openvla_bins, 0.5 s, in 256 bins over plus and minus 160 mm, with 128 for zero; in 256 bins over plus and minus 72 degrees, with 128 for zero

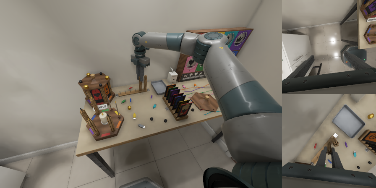R -5 -111 727, 0 74 67, 73 46 -51, 19. L -625 66 271, 0 74 67, 96 -19 20, 128. Base. Head -16 42. Camera 527, 0 -74 -67

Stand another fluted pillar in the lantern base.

128 68 74 128 128 128 0 128 128 128 128 128 128 255 128 128 128 128 128
